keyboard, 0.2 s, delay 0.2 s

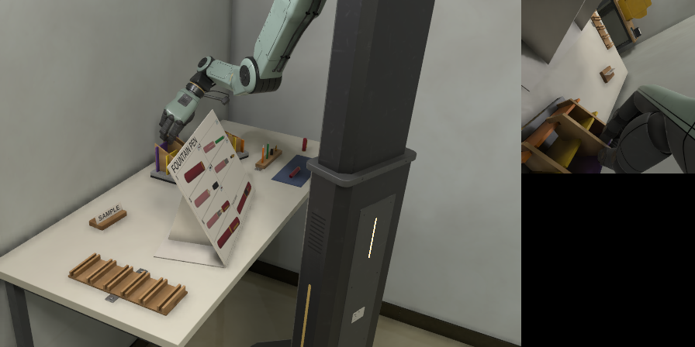R -254 695 1618, -39 91 12, -37 -3 -93, 2, tips 16 44 148, 26 65 150, 4 65 149, -14 52 67. Base. Camera 817, 3 45 89, 100 -6 0

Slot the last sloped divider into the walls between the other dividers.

> z12 thumb 1 -6 0 index 1 9 0 middle 0 8 0 ring 0 -1 2
